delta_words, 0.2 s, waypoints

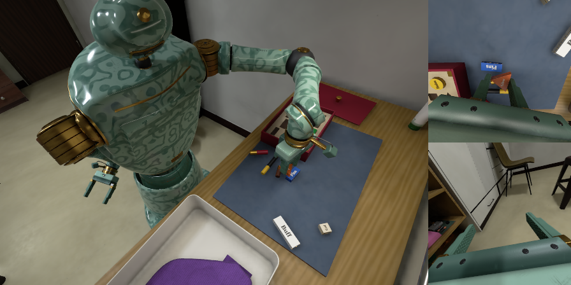R -639 870 471, -33 28 -90, -93 4 36, 110. L 183 557 382, 0 100 0, -80 0 -60, 37. Base. Camera 1367, -7 74 66, 100 9 0

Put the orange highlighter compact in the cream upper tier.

L right 4 up 5 away 19 cw 10 close 6 B500500500
